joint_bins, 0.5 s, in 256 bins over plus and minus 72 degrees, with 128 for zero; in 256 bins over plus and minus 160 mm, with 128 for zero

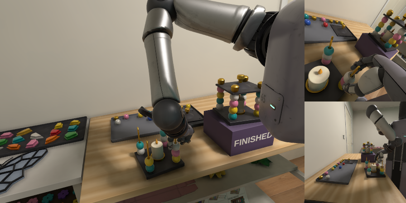R joints 116 15 34 129 100 76 49, 306 -160 906, 27 -21 -94, -62 -79 0, 35, tips 13 16 105, 20 63 106, 5 63 105, -8 34 54. Torso joints 831. Base. Camera 255 316 1239, 22 -91 -36, -98 -20 -9

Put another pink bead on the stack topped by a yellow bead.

152 153 116 135 126 137 109 112 128 128 128 128 128 128 128 128 128 128 128 128 128 128 128 128
